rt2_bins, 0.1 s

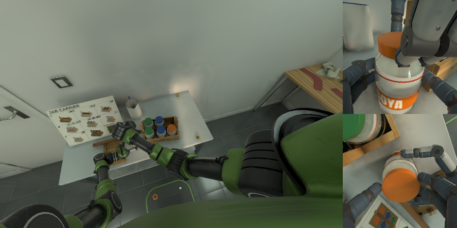R 520 137 122, 4 10 -99, -89 45 0, 55, tips 0 -36 145, 12 36 147, -12 36 147. L 515 143 66, 70 -69 -21, -70 -71 0, 63, tips 0 39 144, 12 -41 147, -12 -41 147. Base. Head -17 56. Camera 102 -18 926, 53 -16 -83, -29 -96 0

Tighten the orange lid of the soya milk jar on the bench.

0 128 128 127 128 128 128 181 128 131 128 128 125 128 128 132 128 128 128 128 128 128 128 158 128 128 128 128 128 128 128 128 128 128 128 128 128 128
